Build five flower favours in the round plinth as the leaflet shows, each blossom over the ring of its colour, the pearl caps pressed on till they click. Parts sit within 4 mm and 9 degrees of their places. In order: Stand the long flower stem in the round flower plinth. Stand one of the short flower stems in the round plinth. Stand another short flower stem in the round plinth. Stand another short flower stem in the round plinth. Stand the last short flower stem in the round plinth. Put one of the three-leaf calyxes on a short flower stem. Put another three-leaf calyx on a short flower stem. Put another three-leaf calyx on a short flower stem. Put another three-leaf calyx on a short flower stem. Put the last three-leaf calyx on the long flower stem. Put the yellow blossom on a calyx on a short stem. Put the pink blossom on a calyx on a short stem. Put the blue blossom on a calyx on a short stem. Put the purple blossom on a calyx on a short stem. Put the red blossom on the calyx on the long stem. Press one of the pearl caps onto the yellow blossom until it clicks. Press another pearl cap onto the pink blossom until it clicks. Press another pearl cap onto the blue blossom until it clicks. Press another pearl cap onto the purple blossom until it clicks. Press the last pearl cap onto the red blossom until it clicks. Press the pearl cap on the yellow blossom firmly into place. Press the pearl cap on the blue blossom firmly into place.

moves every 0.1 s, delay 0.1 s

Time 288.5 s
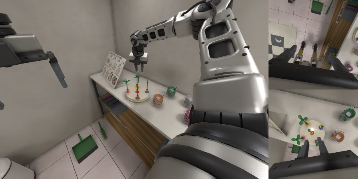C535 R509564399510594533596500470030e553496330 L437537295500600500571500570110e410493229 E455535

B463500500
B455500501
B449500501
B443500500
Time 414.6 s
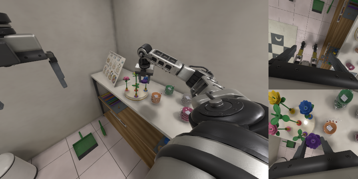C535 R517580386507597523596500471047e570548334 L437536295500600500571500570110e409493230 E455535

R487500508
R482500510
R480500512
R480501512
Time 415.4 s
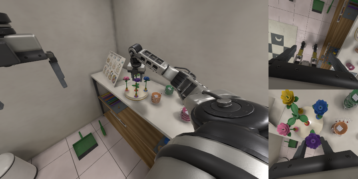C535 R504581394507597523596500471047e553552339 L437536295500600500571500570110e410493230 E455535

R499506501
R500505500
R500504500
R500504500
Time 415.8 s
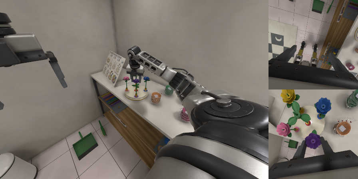C535 R504584394507597523596500471047e553553339 L437536295500600500571500570110e409493230 E455535

R500505500
R500506500
R500508500
R501509500
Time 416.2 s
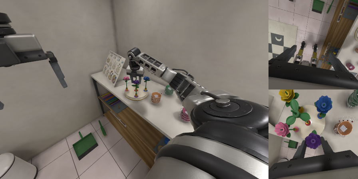C535 R503586394507597523596500471047e554554339 L437536295500600500571500570110e410493230 E455535

R501509500
R500505500
R500502500
R500501500
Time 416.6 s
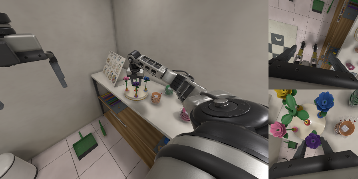C535 R504589394507597523596500471047e554555338 L437536295500600500571500570110e409493230 E455535

hold
hold
R500501500500499500516
hold
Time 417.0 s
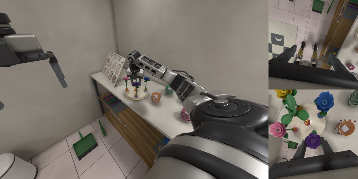C535 R504590394507597523596500472064e555555338 L437536295500600500571500570110e409493230 E455535

hold
hold
R500494500
R500485500
R508479497500502500500
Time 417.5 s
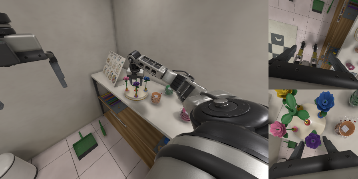C535 R504588394507597523596500472063e554554339 L437536295500600500571500570110e409493230 E455535

R521477493500504500500
R534481489500505500500
R543489487500507500500
R547495486500508500500
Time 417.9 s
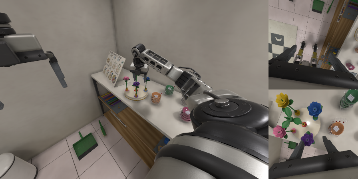C535 R515579390508597523594500466063e567549336 L437536295500600500571500570110e410493230 E455535

R548499485499508500500
R548500485499508500500
R547499485500508500500
R546499485500507500500
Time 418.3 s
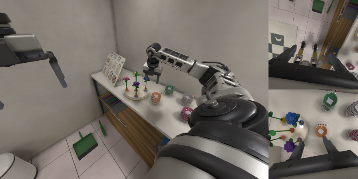C535 R536579384511597522589500455063e586534324 L437536295500600500571500570110e409493230 E455535

R545499486499507500500
R538499489499506501500e516465473
R527500492500505501500e510481481
R516500495500503500500
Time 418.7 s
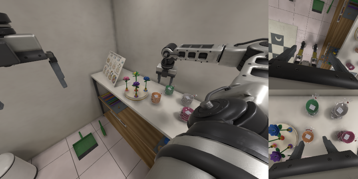C535 R553578378512597520584501446063e594517312 L437536295500600500571500570110e409493230 E455535

hold
R501500500
hold
hold
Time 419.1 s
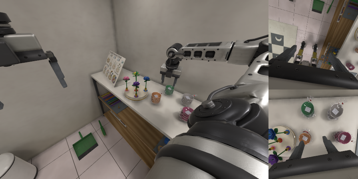C535 R556578377513597520583500445063e595516311 L437536295500600500571500570110e410493230 E455535

B496500500
B488500500
B475500499
B463500498
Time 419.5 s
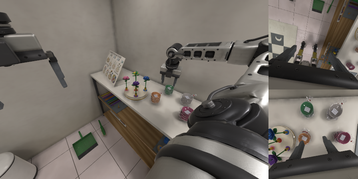C535 R556578377513597520583500445063e597516309 L437536295500600500571500570110e411493228 E455535

B453500498
B445500498
B440500498
B438500498
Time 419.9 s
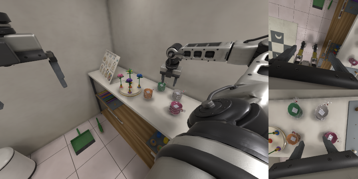C535 R556578377513597520583500445063e597516309 L437536295500600500571500570110e412493227 E455535

B439500498
B442500498
B449500498
B458500498
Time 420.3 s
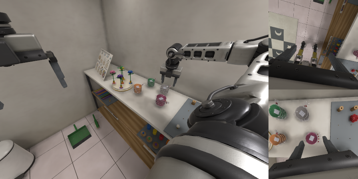C535 R556578377513597520583500445063e596516310 L437536295500600500571500570110e411493228 E455535

B469500499
B481500499
hold
hold
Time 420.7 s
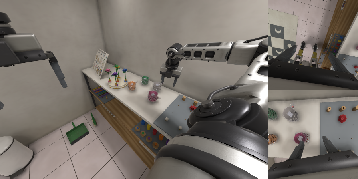C534 R556578377513597520583501445063e594516312 L437536295500600500571500570110e409493230 E455535

hold
hold
hold
hold
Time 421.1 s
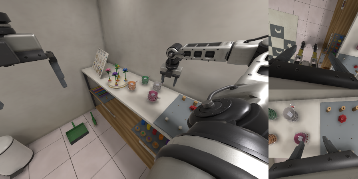C535 R556578377513597520583500445063e595516311 L437536295500600500571500570110e409493230 E455535

hold
R509504498500502500500
R520509495500504500500
R531514492500505500500
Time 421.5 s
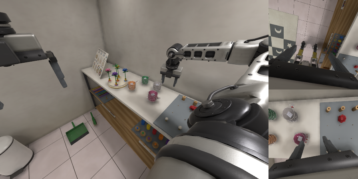C535 R559580377514597520582500443063e596514309 L437536295500600500571500570110e410493230 E455535

R539518489500507500500
R543520488500508500500
R545520488500508500500
R545520488500508500500
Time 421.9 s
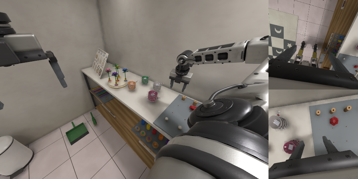C535 R576588372516597518576500435063e598508301 L437536295500600500571500570110e410493230 E455535

R543520488500508500500
R541521489500508499500
R539522490500508499500e504504495
R536523491500507500500
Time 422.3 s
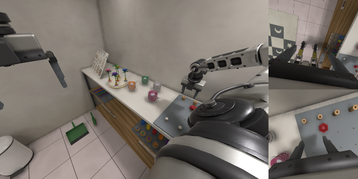C535 R595597367518597516567500426063e600508297 L437536295500600500571500570110e410493230 E455535

R531523492500506500500
R521522494
R511521497500502500500
R505516499
